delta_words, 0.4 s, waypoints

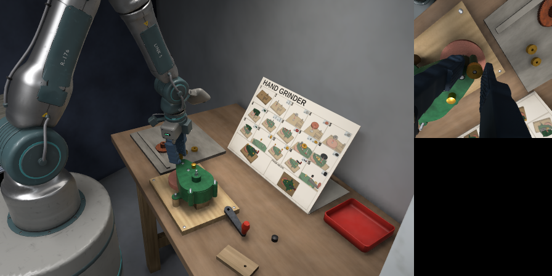R -81 647 929, 6 99 13, 36 -14 92, 30. Base. Camera 759, 0 54 84, 100 -1 0

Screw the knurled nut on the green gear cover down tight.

R left 12 ccw 50 B500500500
